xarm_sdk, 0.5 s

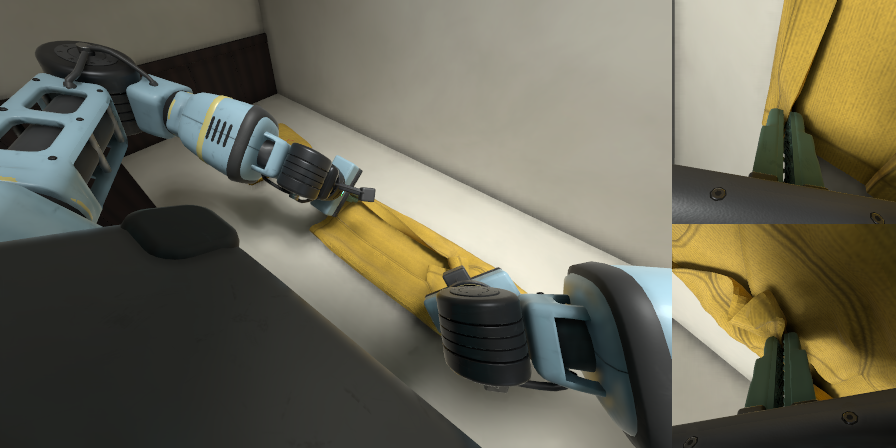R 464 -45 33, 67 -5 -74, -61 53 -59, 3. L 531 243 29, 66 -7 -75, -75 5 -66, 4. Base. Head 38 53. Camera 203 45 421, 48 37 -80, 61 -79 0
right.set_servo_cartesian([464.2, -44.7, 33.5, -141.8, 18.7, -116.7])
right.set_gripper_position(26)
left.set_servo_cartesian([530.6, 242.9, 28.8, -138.7, -1.2, -94.7])
left.set_gripper_position(28)
base.move(0.0, 0.0, 0.0)
head.move(37.8, 53.0)

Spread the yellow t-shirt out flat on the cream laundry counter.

right.set_servo_cartesian([457.6, -42.4, 33.4, -141.7, 18.7, -116.7])
right.set_gripper_position(16)
left.set_servo_cartesian([528.3, 243.2, 28.7, -138.3, -1.3, -94.7])
left.set_gripper_position(13)
